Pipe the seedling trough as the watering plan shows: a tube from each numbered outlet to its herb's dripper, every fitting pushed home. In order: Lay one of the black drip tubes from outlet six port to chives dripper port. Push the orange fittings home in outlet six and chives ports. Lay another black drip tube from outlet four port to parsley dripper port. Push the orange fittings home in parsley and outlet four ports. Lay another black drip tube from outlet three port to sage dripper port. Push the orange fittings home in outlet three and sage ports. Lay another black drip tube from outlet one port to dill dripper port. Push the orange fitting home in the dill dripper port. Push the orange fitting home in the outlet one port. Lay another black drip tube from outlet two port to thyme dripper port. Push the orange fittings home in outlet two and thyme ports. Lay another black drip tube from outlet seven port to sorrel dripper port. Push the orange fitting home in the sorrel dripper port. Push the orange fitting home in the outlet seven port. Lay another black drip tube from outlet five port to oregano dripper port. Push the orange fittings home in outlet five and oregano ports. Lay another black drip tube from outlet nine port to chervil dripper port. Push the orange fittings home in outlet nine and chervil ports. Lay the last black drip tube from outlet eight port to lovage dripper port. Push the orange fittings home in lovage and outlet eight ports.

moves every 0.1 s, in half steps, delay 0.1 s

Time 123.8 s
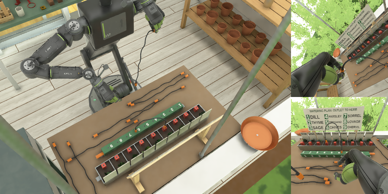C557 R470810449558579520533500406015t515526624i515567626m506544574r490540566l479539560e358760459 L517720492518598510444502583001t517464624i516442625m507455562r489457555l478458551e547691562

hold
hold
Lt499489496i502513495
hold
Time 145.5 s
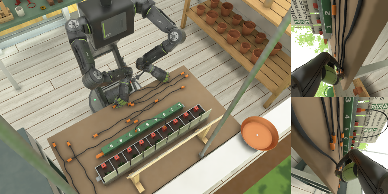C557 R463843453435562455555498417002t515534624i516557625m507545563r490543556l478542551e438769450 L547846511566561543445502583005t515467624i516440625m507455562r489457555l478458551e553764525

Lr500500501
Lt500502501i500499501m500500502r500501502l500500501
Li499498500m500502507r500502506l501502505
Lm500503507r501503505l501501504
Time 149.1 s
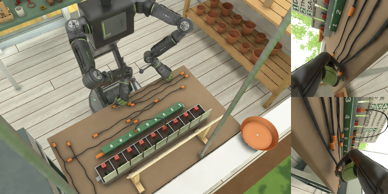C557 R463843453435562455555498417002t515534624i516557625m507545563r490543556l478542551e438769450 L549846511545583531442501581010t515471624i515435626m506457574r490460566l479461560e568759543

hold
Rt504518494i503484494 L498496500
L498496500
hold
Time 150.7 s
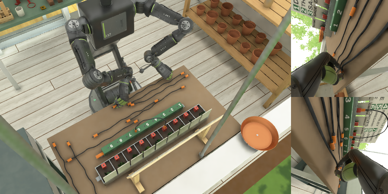C557 R463843453435562455555498417002t516535624i516558626m507545563r490543556l478542551e438769450 L549845511545583531442501581001t515466624i516443625m507457571r490460562l479461556e568759543

R500492502503500495500t503523490i505475489 L496492501497500505500t503477491i504523490m500500497r500500497l500500498
R503480504511500484500t503526489i505472487 L494480499488500514500t504473489i505526488m500500497l500500498e522496543
R505472505517500472500t504527488i506471486 L491472496484500521500t504473488i505526487m500500497r500499497l500499498e531502568
R508474509521500468500t503527488 L489476494482500524500t504472488i505526487m500500497l500499498e527510572
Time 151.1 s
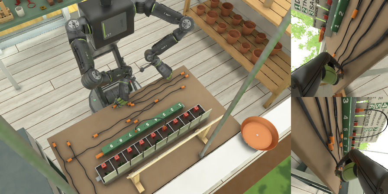C557 R464841454440569459555498417001t516535624i516557626m507545563r490543556l478542551e433766447 L548843511539588527442501581001t515465624i516443625m507456567r490460559l479460553e572759551

R512478510521500468500 L486480492482500524500m500500497r500499498e522508565
R512482510521500470500 L486482492482500524500m500499498r500499498l500499499e516498554
R509482506521500470500 L486482490482500524500m500499498l500499499
R509482502521500468500 L486484488482500524500
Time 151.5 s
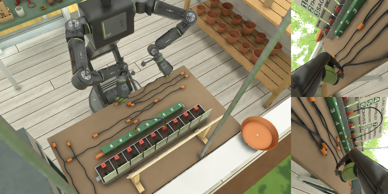C557 R467838456456585470555498416001t516535624i516557626m507545563r490543556l478542551e424762444 L545839509524596516442501581001t515465624i517443625m507456564r490459557l478459552e575759561

R509474494521500468500 L484482481482498524500r499498499
R512458477523498469500 L479474465480492522500
R515444459523496469500e404454495 L475468450477486520500
R514436441521496470500e403452503 L472466438477484518500
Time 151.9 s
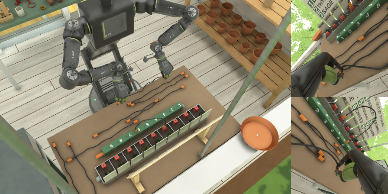C557 R471831453481597487555500417001t516535624i516557626m507545563r490543556l478542551e403755442 L540835502505600500438503579001t515465624i517443625m507455563r490457556l478458551e577759567

R512430433523498469500e403460512 L473464432477482518500e491500463
R512430431523498467500e412468518 L473464432477480518500
R514430430521496468500e426478520 L473464430477480518500
R514430432521496470500e442486519 L473466432477482518500
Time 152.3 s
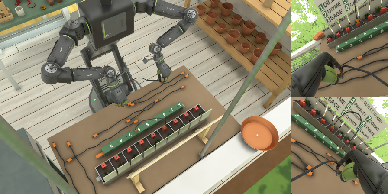C557 R475818441501600501556500417001t516535624i516557626m507545563r490543556l478542551e388748444 L534828488493599485429505570001t515465624i517443625m507455563r490457556l478458551e575759561

R516432430523498469500e456488514 L473466430477482518500
R517438426523498467500e472490511 L473470428477482518500
R518448421519496470500 L471474420477482516500
R517458418519498472500 L466482417481482516500e468524439
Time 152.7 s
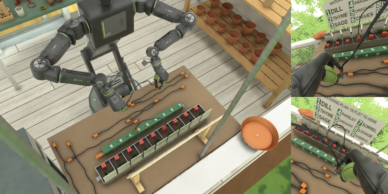C557 R480803423526594520559501419001t516535624i516557626m507545563r490543556l478542551e378746448 L527821469481592465418505557001t515465624i517443625m507455563r490457556l478458551e570764549

R523456413519498470500 L465474409479482516500e459516432
R525470414517498472500 L465486407479484516500e456524437
R533486427516498477500 L472496414480486514500e458528447
R545504447511498484500 L485506430486490511500e464524460
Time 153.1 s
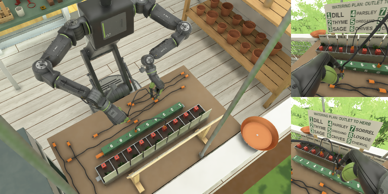C557 R486795404544583534560500420001t516535624i516557626m507545563r490543556l478542551e385749445 L518816447476583449411502545001t515465624i517443625m507455563r490457556l478458551e561768535

R555526470506498491500 L495516448493494505500e470520469
R561538489501500496500 L501518463e475514476
R561546501 L505520471498500500500e481512483
R560548505 L507522474
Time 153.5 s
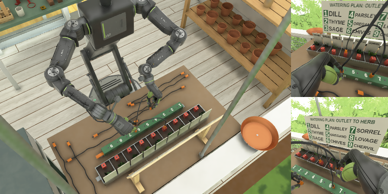C557 R497801398548579538562501421001t516535624i516557626m507545563r490543556l478542551e396755443 L517819436475579445409500541001t515465624i517443625m507455563r490457556l478458551e557771531

R558550506 L507524474
R558548504 L509524474
R560550503 L507524472
R560550503 L509526472
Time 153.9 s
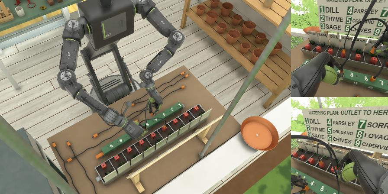C557 R511813398549579538561500421001t516535624i516557626m507545563r490543556l478542551e413763443 L519826429474579444409500542001t515465624i517443625m507455563r490457556l478458551e552774527

R547538504 L507520480
R523516504 L503508493
R505500503
Lt505473488
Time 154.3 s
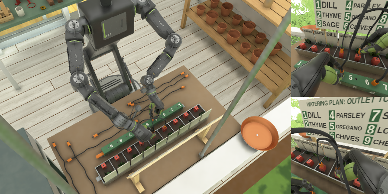C557 R520820398549579538561500421001t516535624i516557626m507545563r490543556l478542551e421767445 L520830425474579444409500542001t515465624i517443625m507455563r490457556l478458551e550776526

hold
L502498502
hold
R501496506
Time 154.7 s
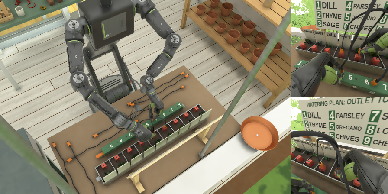C557 R519820398549579538561500421001t516535624i516557626m507545563r490543556l478542551e421767445 L520829425475579444409500542001t516465624i517443625m507455563r490457556l478458551e550776526

hold
hold
hold
R501500504494500501500 L502500502505500495500
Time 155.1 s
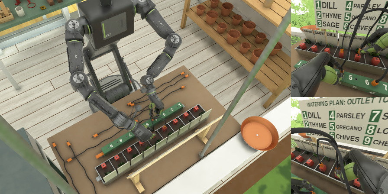C557 R519820398549579538561500421001t516535624i516557626m507545563r490543556l478542551e421767445 L520829425475579444409500542001t516465624i517443625m507455563r490457556l478458551e550776526

R503504504491500504500 L504504501508500490500
R503504504492500503500 L503506504e492492487
R501504506 L501506504502500498500e497496494
R499504504 L500504502
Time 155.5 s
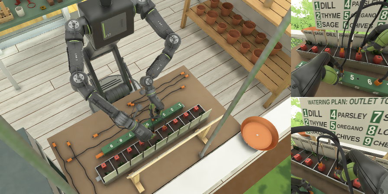C557 R520822398547581534561497421001t516535624i516557626m507545563r490543556l478542551e421767445 L521831425478582447409503542001t516465624i517443625m507455563r490457556l478458551e549775524

R499504504 L500504502
hold
Rt502527488
hold
